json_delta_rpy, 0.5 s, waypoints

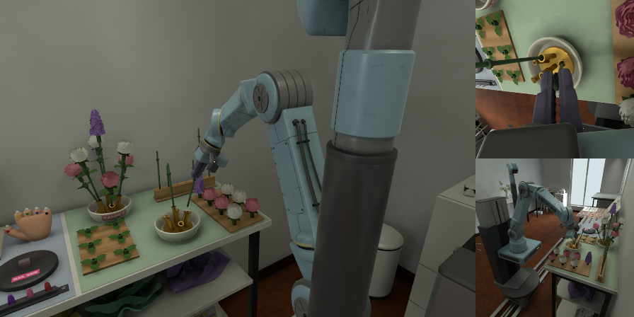R 596 -3 166, 33 37 -87, -4 -91 -41, 4. Base. Camera -179 392 534, 76 -55 -35, -59 -81 0

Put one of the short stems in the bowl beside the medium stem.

{"arm": {"position": {"x": -0.8, "y": 3.9, "z": -8.1}, "rotation": {"roll": 0.1, "pitch": 0.3, "yaw": 0.2}, "grip": 0.00}, "base": {"forward": 0.0, "left": 0.5, "turn_left": 0.0}}
